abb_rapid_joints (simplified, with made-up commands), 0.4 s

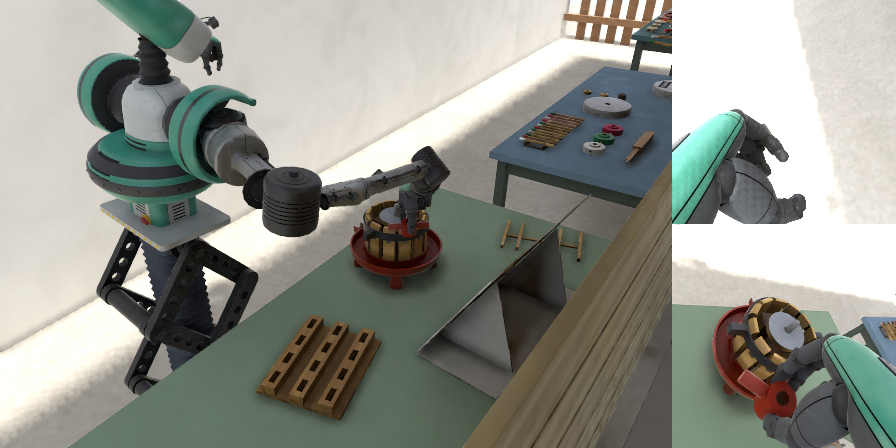R joints 97 111 -102 108 119 -63 -63, 329 -462 998, 1 1 -100, 65 76 1, 25, tips 15 25 124, 24 66 126, 6 65 125, -10 42 56, -22 42 51. L joints 35 65 0 103 54 -96 27, 482 467 1154, -1 -1 -100, -94 -34 1, 22, tips 15 -21 124, 15 -73 125, 7 -43 74, -10 -40 66, -21 -39 59. Torso joints 323. Base. Camera -599 -1152 1695, 61 61 -52, 69 -72 -3
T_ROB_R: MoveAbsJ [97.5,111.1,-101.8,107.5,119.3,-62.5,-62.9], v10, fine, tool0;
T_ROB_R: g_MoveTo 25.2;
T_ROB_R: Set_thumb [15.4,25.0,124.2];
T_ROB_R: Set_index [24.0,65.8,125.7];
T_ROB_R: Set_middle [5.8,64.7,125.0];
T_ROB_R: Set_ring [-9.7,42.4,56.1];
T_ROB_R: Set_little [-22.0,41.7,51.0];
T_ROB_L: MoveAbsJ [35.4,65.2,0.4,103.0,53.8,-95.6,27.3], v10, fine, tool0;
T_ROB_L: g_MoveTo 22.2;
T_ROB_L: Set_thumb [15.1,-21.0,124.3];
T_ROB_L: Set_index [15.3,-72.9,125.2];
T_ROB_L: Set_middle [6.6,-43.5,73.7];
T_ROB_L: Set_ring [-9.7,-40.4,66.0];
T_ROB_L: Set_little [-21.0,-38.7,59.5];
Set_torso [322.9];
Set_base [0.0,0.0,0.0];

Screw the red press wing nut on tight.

T_ROB_R: MoveAbsJ [96.9,90.5,-102.7,99.5,124.8,-65.7,-72.9], v300, fine, tool0;
T_ROB_R: g_MoveTo 10.3;
T_ROB_R: Set_thumb [18.8,53.1,115.1];
T_ROB_R: Set_index [21.3,49.3,119.9];
T_ROB_R: Set_middle [5.7,52.6,120.1];
T_ROB_R: Set_ring [-9.8,42.6,55.8];
T_ROB_R: Set_little [-21.7,41.7,51.0];
T_ROB_L: MoveAbsJ [35.2,65.2,0.5,103.0,53.9,-95.5,27.3], v10, fine, tool0;
T_ROB_L: g_MoveTo 22.5;
T_ROB_L: Set_thumb [15.2,-21.0,124.3];
T_ROB_L: Set_index [15.3,-72.1,125.1];
T_ROB_L: Set_middle [6.6,-43.5,73.8];
T_ROB_L: Set_ring [-9.7,-40.3,65.5];
T_ROB_L: Set_little [-21.2,-38.7,59.3];
